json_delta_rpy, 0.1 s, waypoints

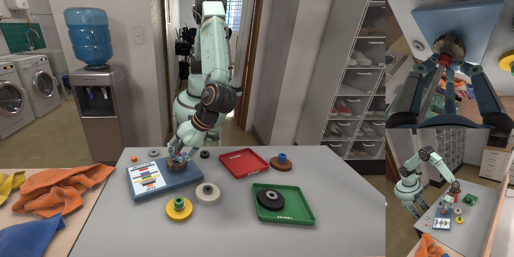R 492 -110 90, -17 -50 -85, 97 -22 -7, 15, tips 0 -31 155, 6 5 146, -6 4 145. Base. Camera 1043 -61 480, -89 1 -46, 1 100 0

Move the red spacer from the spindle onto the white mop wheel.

{"arm": {"position": {"x": 2.0, "y": -0.3, "z": 32.0}, "rotation": {"roll": 0.0, "pitch": -0.2, "yaw": 0.0}, "grip": 0.01, "thumb": {"thumb_x": 0.0, "thumb_y": 17.2, "thumb_z": -4.0}, "index": {"index_x": -6.1, "index_y": -7.7, "index_z": -4.8}, "middle": {"middle_x": 6.9, "middle_y": -5.8, "middle_z": -4.7}}, "base": {"forward": 0.3, "left": 0.1, "turn_left": 0.0}}
